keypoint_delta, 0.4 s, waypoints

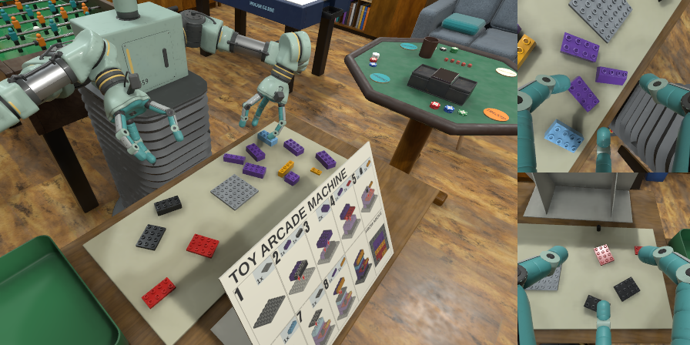R -198 432 512, 57 61 -55, -81 34 -47, 87, tips 0 -52 147, 44 25 147, -44 25 147. L 19 535 752, -39 86 -33, -75 -50 -42, 85, tips 0 52 146, 43 -25 147, -43 -25 147. Base. Camera 656, 3 69 72, 100 -5 0

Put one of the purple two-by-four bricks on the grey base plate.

R502518496486494460468528524t500501500i501500500m499500500 L502525474491497503490503519t500500500i502499500m498499500 B500500500
